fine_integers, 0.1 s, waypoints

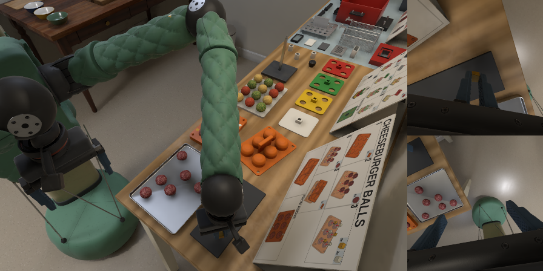R 637 77 1139, 0 0 -100, 0 -100 0, 110. L 832 284 908, 0 0 -100, -46 -89 0, 14. Base. Camera 1010 108 1579, -52 41 -75, 65 76 -4
63697,7728,113900,31393,0,-41,11000,83191,28393,90752,-30508,7471,-23,1422,0,0,0

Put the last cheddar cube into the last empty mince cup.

63721,7723,113879,31403,-1,-22,11000,73423,35434,92752,-31147,3921,-72,1223,26,-17,5
